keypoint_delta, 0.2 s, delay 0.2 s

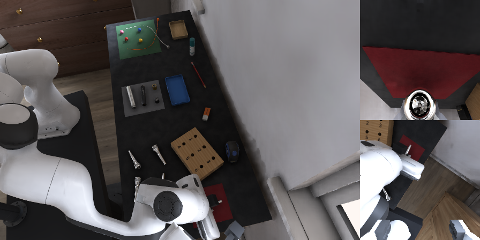R 29 577 -29, 7 99 16, 72 6 -69, 80. L 64 813 122, 42 90 14, -31 0 95, 14. Camera 1630, -3 87 49, 100 4 0

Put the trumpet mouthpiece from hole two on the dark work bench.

R500500500 L499508500505499487497499514
